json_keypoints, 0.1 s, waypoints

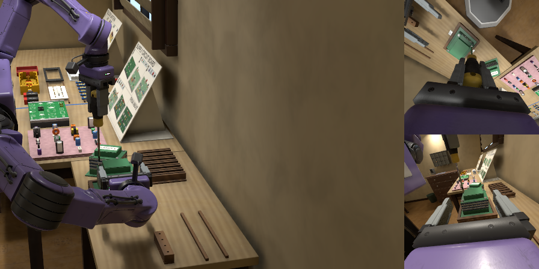R 380 -99 922, 2 100 0, 100 -2 0, 94. L 344 45 1046, 0 0 -100, -47 88 0, 32. Base. Camera 120 -1618 1591, 28 90 -35, 96 -29 2
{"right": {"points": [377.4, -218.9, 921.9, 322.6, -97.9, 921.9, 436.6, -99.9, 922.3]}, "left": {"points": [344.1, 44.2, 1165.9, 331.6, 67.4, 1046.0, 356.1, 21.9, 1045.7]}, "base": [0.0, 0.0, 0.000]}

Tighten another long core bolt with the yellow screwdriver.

{"right": {"points": [377.5, -219.0, 923.0, 322.5, -98.1, 921.7, 436.5, -100.0, 922.3]}, "left": {"points": [344.1, 44.2, 1166.2, 339.1, 53.4, 1046.3, 348.6, 35.8, 1046.2]}, "base": [0.0, -0.1, 0.000]}
